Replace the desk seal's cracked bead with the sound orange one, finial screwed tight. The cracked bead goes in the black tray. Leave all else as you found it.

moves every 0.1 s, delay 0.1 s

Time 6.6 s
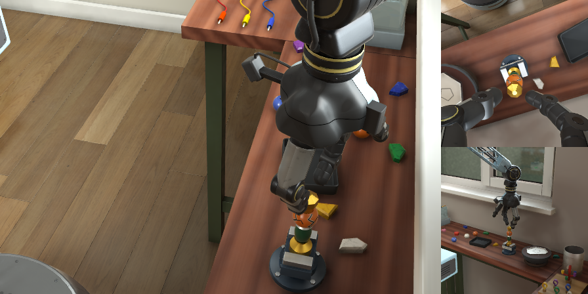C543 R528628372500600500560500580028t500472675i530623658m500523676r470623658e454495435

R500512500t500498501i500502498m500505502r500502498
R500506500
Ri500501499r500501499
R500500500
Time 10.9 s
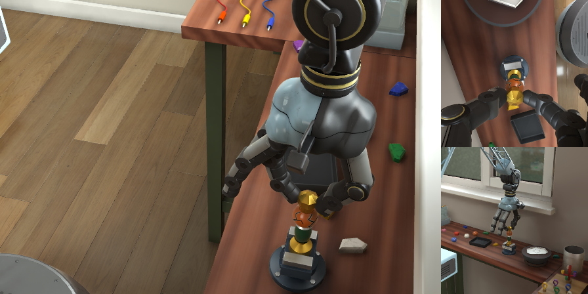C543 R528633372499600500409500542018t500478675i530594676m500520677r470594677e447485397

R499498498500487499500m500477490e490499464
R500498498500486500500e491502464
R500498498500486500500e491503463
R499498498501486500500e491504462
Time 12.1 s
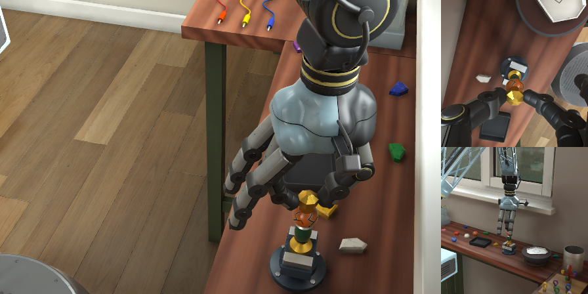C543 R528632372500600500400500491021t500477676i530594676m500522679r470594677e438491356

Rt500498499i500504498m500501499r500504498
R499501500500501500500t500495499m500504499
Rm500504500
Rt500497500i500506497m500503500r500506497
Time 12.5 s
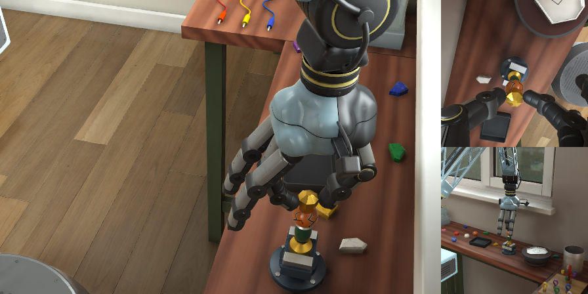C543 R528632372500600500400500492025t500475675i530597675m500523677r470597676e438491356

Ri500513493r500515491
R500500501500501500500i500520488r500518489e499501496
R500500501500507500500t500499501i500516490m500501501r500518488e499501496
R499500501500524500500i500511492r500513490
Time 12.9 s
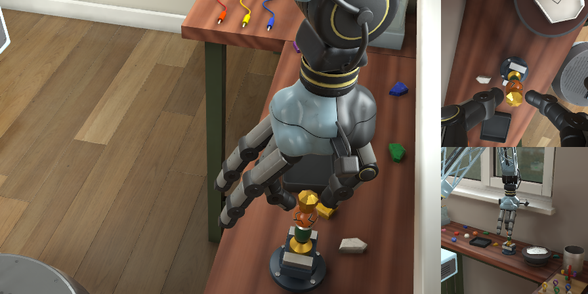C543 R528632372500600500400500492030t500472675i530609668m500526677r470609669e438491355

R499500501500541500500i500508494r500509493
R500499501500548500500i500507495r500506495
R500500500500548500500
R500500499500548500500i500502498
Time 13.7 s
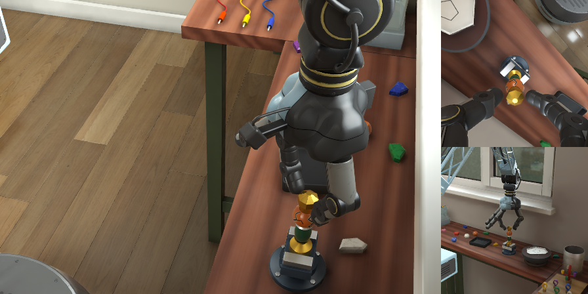C543 R528632372500600500464500593033t500471676i530620661m500527678r470623659e441486370

R500499500500548500500i500503497
R500500500500549501500i500503497r500503497
R499500501500549501500i500503497
R500500501500537500500t500504500i500507494m500496500r500502498
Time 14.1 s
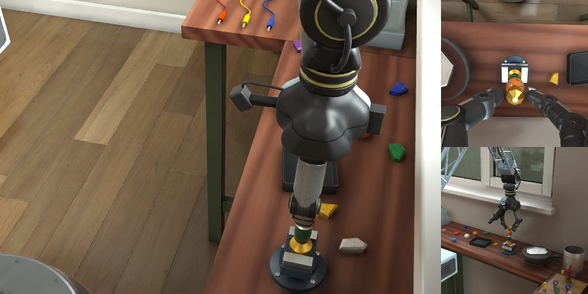C543 R528632372500600500545500589033t500471676i530618663m500527678r470623659e443484381

R500499500500517500500t500506500i500507494m500494500
R500499499500504500500
R500500499t500506500m500494500
R499500500499489500500t500503499m500495498
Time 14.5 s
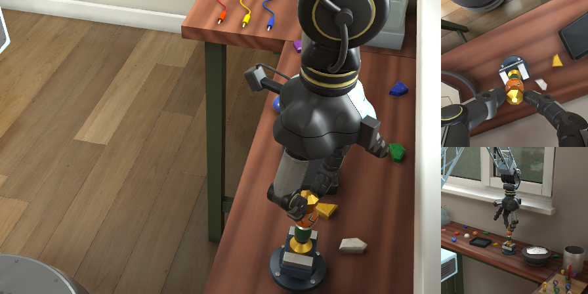C543 R528632372500600500566500575024t500475676i530624658m500522678r470622660e443484383

R499500500500470500500t500506498i500498502m500490496r500500499
R500500500500457500500t500509496i500493506m500484494r500496503
R500500499500453500500t500510496i500491507m500484494r500493506
R500499500500452500500t500510497i500491507m500483494r500493505
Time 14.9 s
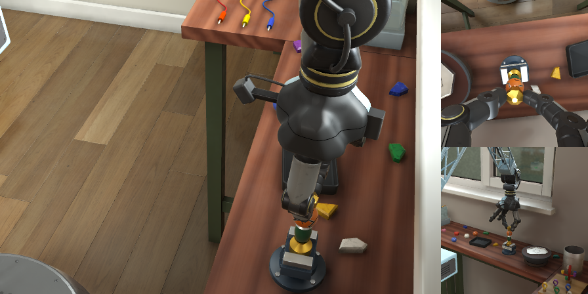C543 R528632372500600500533500595020t500478676i530623659m500521678r470618663e442485379

R499499499500452500500i500492506r500495504
R499499499500453500500i500492505r500496503e496503483
R499499499500453500500i500492505r500494504
R499499499500453500500i500492505r500497502
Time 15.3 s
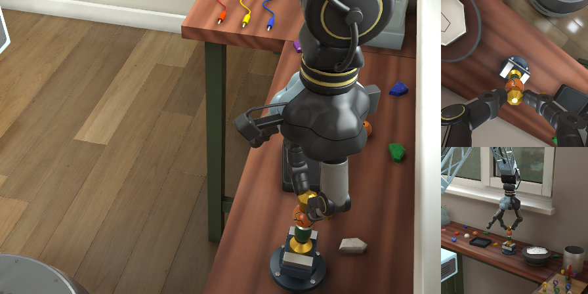C543 R528632372500600500461500592019t500478676i530612667m500520678r470611668e441486370

R499499499500453500500i500492505
R499500499500453500500i500492505r500499501
R499500499500453500500
R499499499501454500500
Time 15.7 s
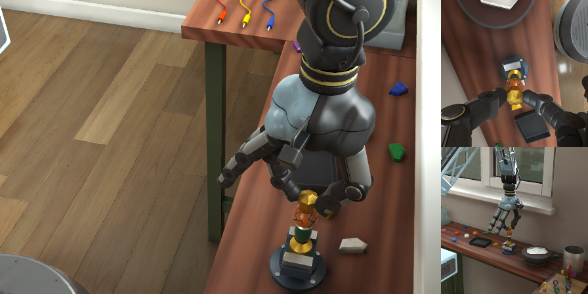C543 R528632372500600500410500543019t500478676i530602673m500520678r470608671e439489361

R499500499501461500500t500506498i500499500m500490497
R500500498500479500500t500501500i500502499m500498500r500501499
Rt500499500m500501500e499504492
R500500499500502500500e499504492
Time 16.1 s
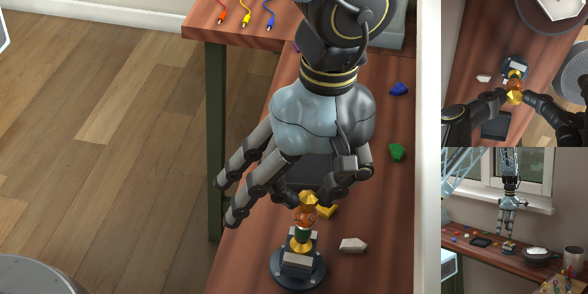C543 R528632372500600500401500490020t500477676i530600674m500521679r470606671e438492353

R499500499500511500500t500499499m500501499e499501497
R499500499500528500500
R500500501500542500500t500496500m500504500
R500500501500547500500t500495500i500510493m500504500r500508495
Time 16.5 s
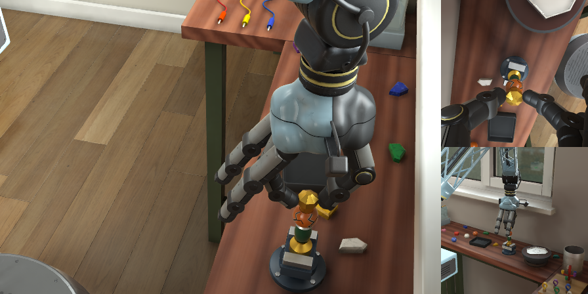C543 R528632372500600500402500519024t500475676i530602674m500522678r470607670e438491355

R500500500500548500500t500494500i500514491m500504500r500512491
R500499500500548500500t500497500i500515490r500512491
R500500500500547500500t500499500i500514489m500501500r500510492
R500500501500547500500t500501500i500510492r500507494
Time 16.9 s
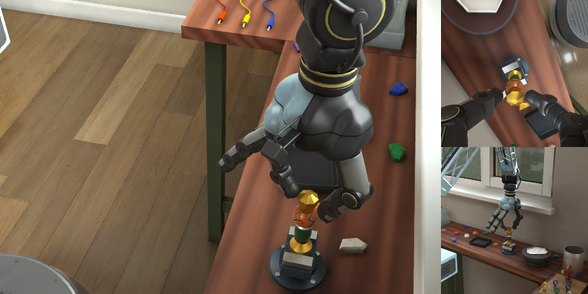C543 R528632372500600500433500574033t500470676i530614666m500526678r470617663e439488363

R500500501500547501500i500507494
R500499500500547500500
R500499500500547500500i500501499r500503497
R499500500500547500500i500501499
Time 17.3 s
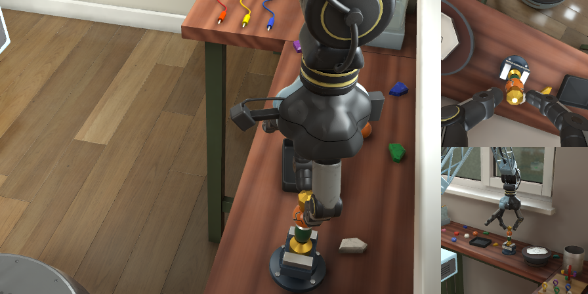C543 R528632372500600500507500600032t500471676i530624658m500527678r470622660e441485374

R500501500500547500500
R500500500500542501500t500502500m500498500r500503497
R500499500500525501500t500505500m500495500
hold
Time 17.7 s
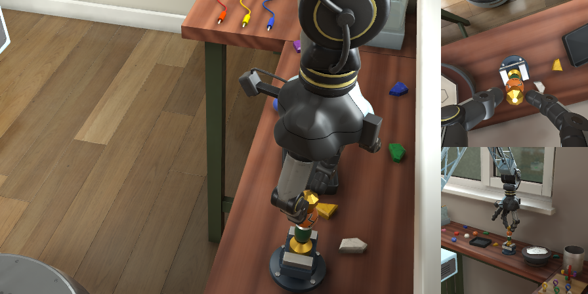C543 R528632372500600500563500578032t500471676i530624657m500526678r470622660e443484380

Rt500505500m500495500
R500500500500495500500t500505500m500495500
R500500500500478499500t500502499i500499501m500496498r500503497
R499500500500460499500t500505498i500494505m500490496r500499500
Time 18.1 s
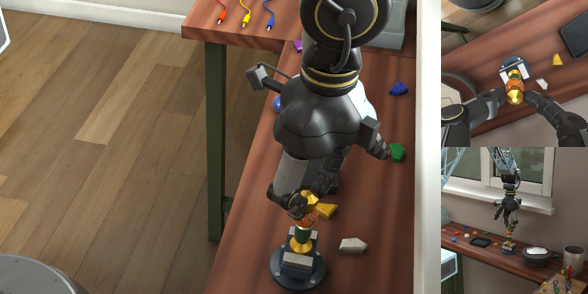C543 R528632372500600500563500578021t500477676i530624657m500521678r470621660e442484379

R499500499500453500500t500509496i500493506m500485494r500496504
R500500500500452500500i500492506r500493505
R499499499500452500500t500509497i500492506m500485495r500494505
R499499499500452500500i500492506r500492505
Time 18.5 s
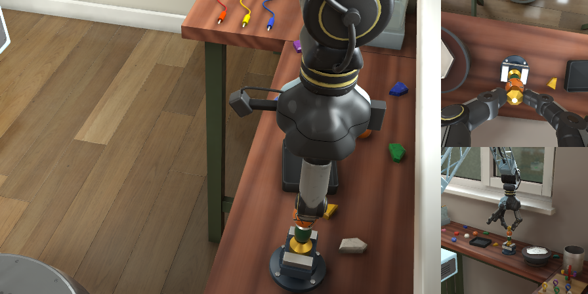C543 R528632372500600500506500600019t500478675i530618662m500520677r470616664e441486373

R500499499500452500500i500492505r500492505
R499499499500452500500i500492505r500493505
R499499499500453500500i500492505r500492505
R499499499500453500500i500492505
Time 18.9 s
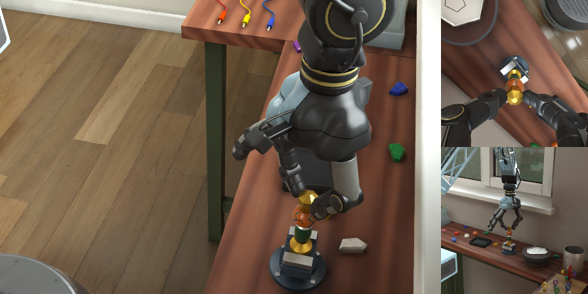C543 R528632372500600500438500578019t500478675i530608669m500520678r470607670e440488363

R499499499500452500500i500492505r500499500
R499499499500452500500t500509497i500493504r500500499
R500499498500455500500t500508498i500496502m500488496r500499500
R500499498500471500500t500503499i500501499m500495499r500499501
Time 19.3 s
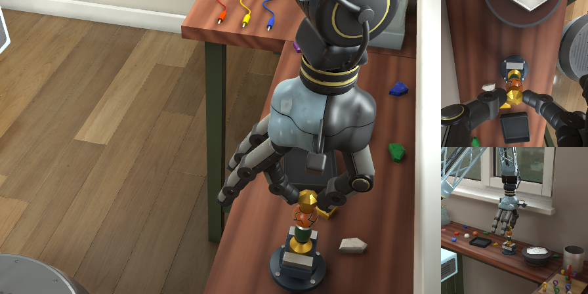C543 R528632373500600500401500516019t500478675i530600674m500520678r470603673e438492354

Rt500499500i500504498m500501500e497504491
R499500499500500500500e498504492
R499500499500505500500t500499500e498503494
R500500499500521500500t500499500m500501500e500497504
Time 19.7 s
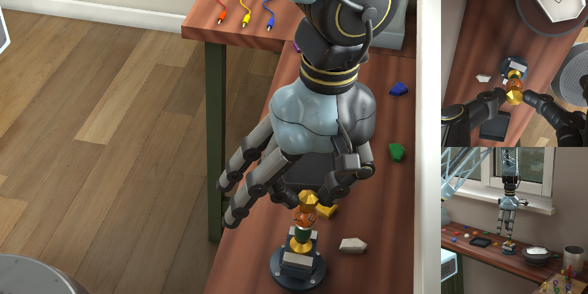C543 R528632372500600500400500490022t500476676i530602673m500522678r470602674e437494349

R500500500500538500500t500498500m500503500
R500500501500546500500t500496500m500504500
R500500500500548500500t500496499
R500500500500548500500t500498500
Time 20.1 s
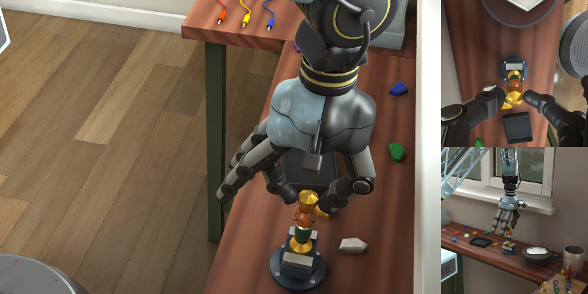C543 R528632372500600500407500538026t500474676i530602673m500524678r470602674e438492354

R500499500500547500500i500511493m500501500r500511493
R500499500500547500500i500514490m500501500r500517489
R500500500500547500500i500518487r500516489
R500500500500547500500i500513490r500513490
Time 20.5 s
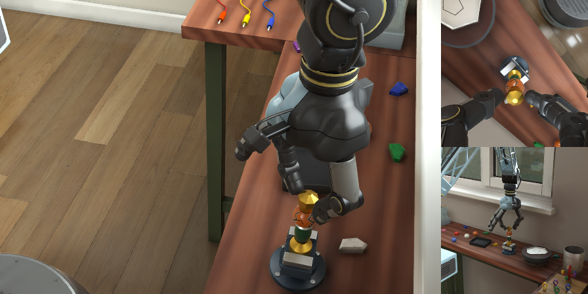C543 R528632372500600500465500594031t500472676i530612667m500526678r470614666e440487365

R499500501500547500500t500499500i500509493r500508493
R500499501500547500500i500505496r500505496
R500499500500547501500r500504496
R500500500500546501500t500501500m500499500
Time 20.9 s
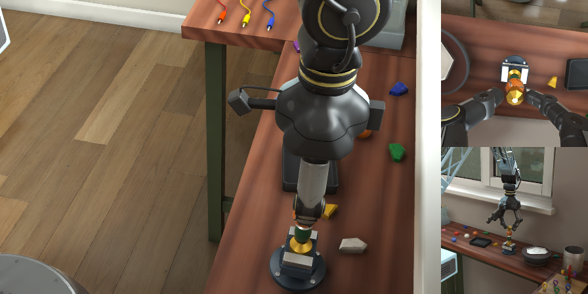C543 R528632372501600500527499596031t500471676i530623658m500526678r470621660e441485372

R500500500499532500500t500504500m500496500
R500500500499514500500t500505500m500495500
Rt500505500m500495500
Rt500505500m500495500
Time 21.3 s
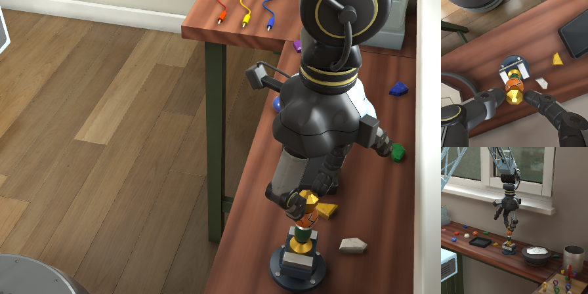C543 R528632372500600500568500573026t500474676i530625657m500523678r470624657e442485378

Rt500501500m500498500
Rt500503499i500498501m500493498r500498502
Rt500507497i500494505m500487495r500493506
Rt500509496i500493506m500484493
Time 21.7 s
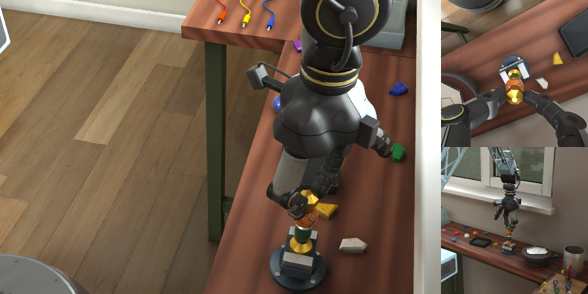C543 R528632372500600500568500573021t500477676i530623658m500521678r470624658e442485378

R499500500i500492506m500485494r500492506
Rt500510497i500492506m500484494r500492506
Ri500492506r500492506
Ri500492505r500492505
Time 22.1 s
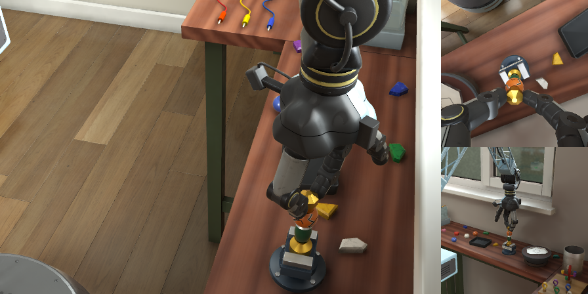C543 R528632372500600500568500573019t500478675i530614665m500520677r470614665e442485378

Ri500492505r500492505
Ri500492505r500492505
R499500500500494500500i500492505r500492505
R499500500500475500500i500492505r500492505
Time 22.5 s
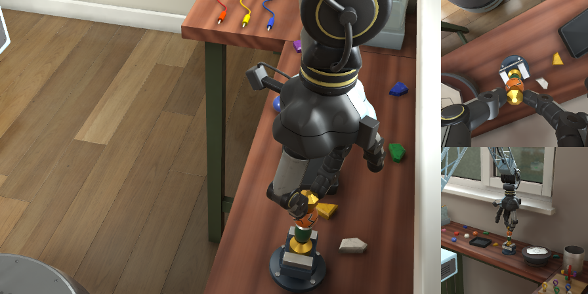C543 R528632372500600500567500574019t500478675i530605671m500520678r470605671e442485378

R499500500500458500500
R499500499500451500500
R499500499500450500500
R499500499500450500500
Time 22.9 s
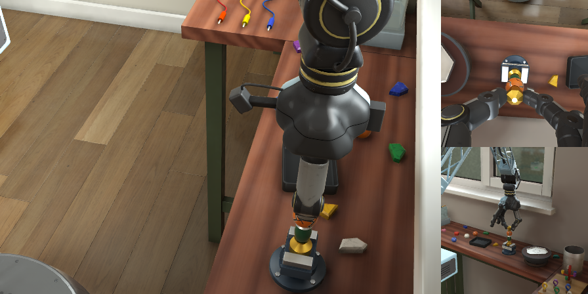C543 R528632372500600500512500599019t500478675i530598675m500520678r470598675e441486372

R499500499500450500500
R499500499500451500500
R499500499500451501500
R499500499500451501500
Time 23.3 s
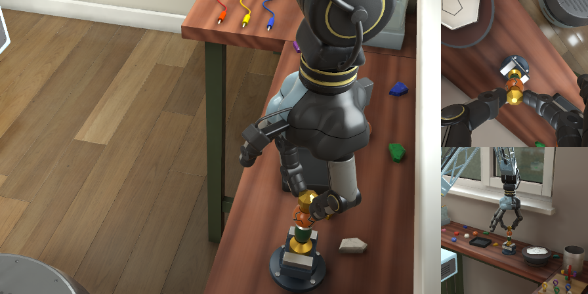C543 R528632372500600500442500581019t500478675i530598676m500520678r470598675e439488363

R499500499500452500500
R499500498501452500500
R499500498501453500500
R499500498500462500500t500505498m500491497
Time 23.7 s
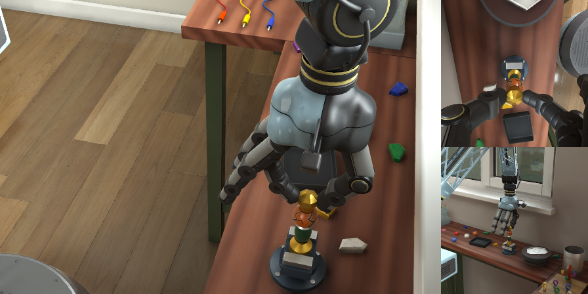C543 R528632373500600500402500522019t500478675i530598676m500520678r470598675e438492353

R499500498500481500500t500501500m500499500
Rt500499500m500501500
R499500498500501500500
R499500499500511500500t500499500m500501500
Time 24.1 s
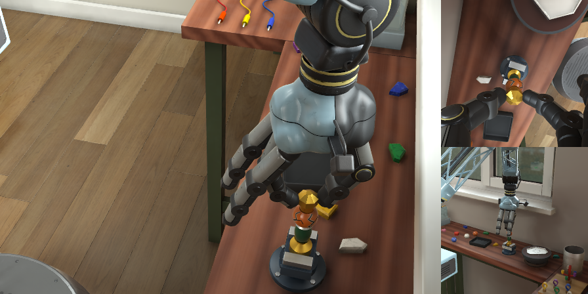C543 R528632372500600500400500496022t500476676i530598676m500521678r470598675e437495348

R500500499500530500500m500501500
R500500500500544500500t500496500m500504500
R500500500500549500500t500496499
R500500500500549500500
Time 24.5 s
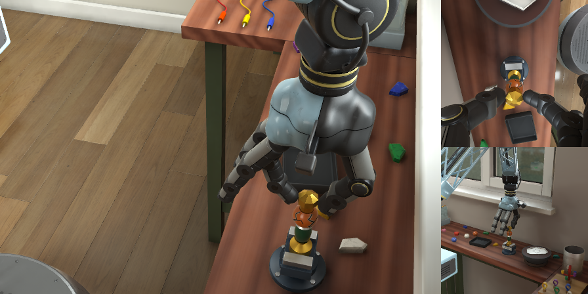C543 R528632372500600500410500544026t500474676i530598676m500523678r470598675e438492353

R500500500500548500500i500510494m500502500r500510494
R500499500499548500500t500499500i500515491r500515491
R500499501499549500500i500516490r500520487
R500500501500549500500i500515490r500515489
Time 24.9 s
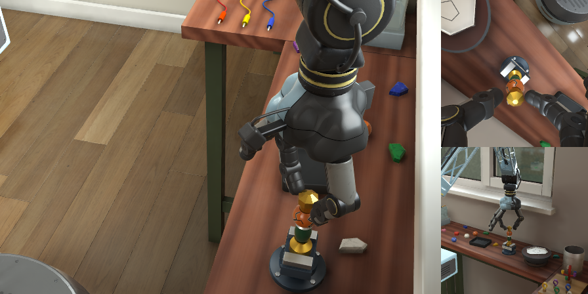C543 R528632372500600500472500596031t500471675i530611668m500526678r470611668e440487366

R499500500500548500500i500512491r500512491
R500499499500548500500i500510492r500507494
R500499500500548500500r500505496
R500501500500547501500i500503497m500499500r500503497
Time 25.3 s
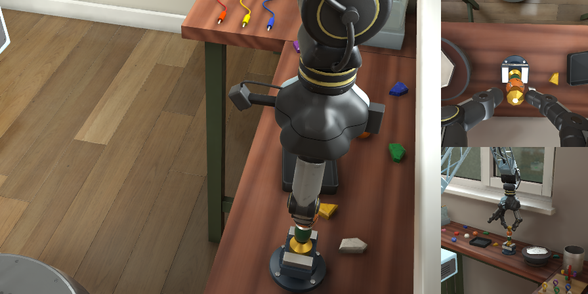C543 R528632372500600500536500593031t500471675i530622659m500526678r470622659e441485373

R500500500500531500500t500503501m500496500
R500500501500512500500t500504501m500495500
Rm500495500r500502498
R500500500500498500500t500505500m500495500
